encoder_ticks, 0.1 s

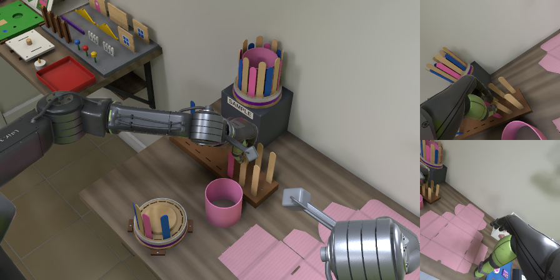R joints 91 66 -53 111 -101 99 -140, 453 -319 399, 0 0 -100, 100 0 0, 96, tips 15 -12 123, 21 106 124, 4 106 125, -13 107 122, -28 104 102. L joints 78 20 -84 72 40 -67 66, 660 87 146, 10 1 -99, -99 -10 -10, 2, tips 15 -35 125, 16 -60 125, 7 -44 74, -10 -40 66, -21 -39 59. Torso joints 426. Base. Camera 72 -393 1015, 48 49 -73, 71 -70 0
3085,2802,1450,3314,894,3170,450,96,15,-12,123,21,106,124,4,106,125,-13,107,122,-28,104,102,2934,2275,1090,2872,2503,1282,2802,2,15,-35,125,16,-60,125,7,-44,74,-10,-40,66,-21,-39,59,426,0,0,2048

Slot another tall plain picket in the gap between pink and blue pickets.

3085,2802,1450,3314,894,3170,450,96,15,-12,123,21,106,124,4,106,125,-13,107,122,-28,104,102,2923,2273,1088,2864,2494,1293,2806,0,15,-40,125,17,-55,125,6,-44,74,-10,-40,66,-21,-39,60,426,0,0,2048
